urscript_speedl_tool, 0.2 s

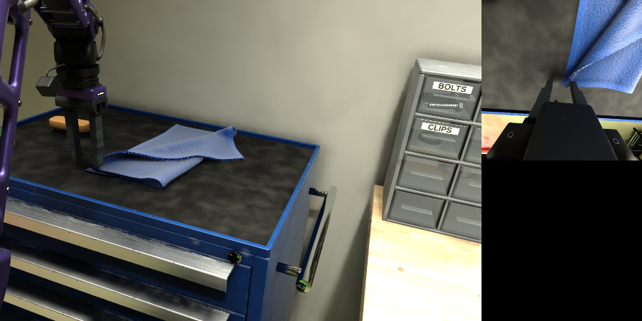R -261 317 687, 2 100 0, 95 -2 -32, 36. Camera 1304, 3 40 92, 100 -8 0

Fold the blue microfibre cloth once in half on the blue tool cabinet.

speedl(in_tool([0.077, 0.083, -0.147, -0.02, 0.03, 0.29]), a=5)
rq_move(140)
